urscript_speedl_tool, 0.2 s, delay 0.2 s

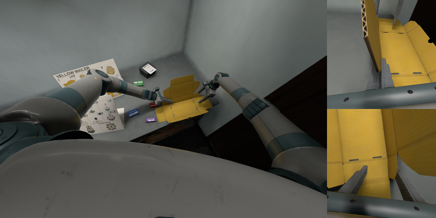R 304 833 523, -30 95 3, -2 -4 100, 78. L 69 843 490, 82 57 9, 28 -25 -93, 2. Base. Camera 874, 0 90 44, 100 0 0

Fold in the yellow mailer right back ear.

speedl(in_tool([0.164, -0.075, 0.032, -0.08, -0.26, -0.45]), a=5) # right
rq_move(99) # right
speedl(in_tool([0.000, 0.000, 0.000, 0.00, 0.00, 0.00]), a=5) # left
rq_move(254) # left
set_base([0.000, 0.000, 0.00])
